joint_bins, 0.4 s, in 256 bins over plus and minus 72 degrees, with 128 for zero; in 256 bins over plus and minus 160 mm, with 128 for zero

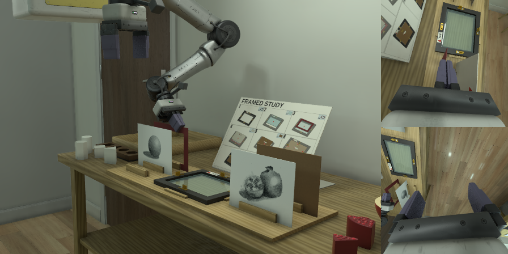R joints 69 26 -77 100 72 -95 -132, 505 -73 1150, 1 3 -100, 39 -92 -2, 94. L joints 34 57 -124 123 -40 -80 -57, 214 284 912, 73 2 -68, 4 -100 0, 1. Torso joints 640. Base. Camera 1354 -549 1140, -78 60 -16, 61 79 0

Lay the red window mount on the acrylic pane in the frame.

128 128 128 128 128 128 128 255 129 130 128 133 128 127 126 1 128 128 128 128
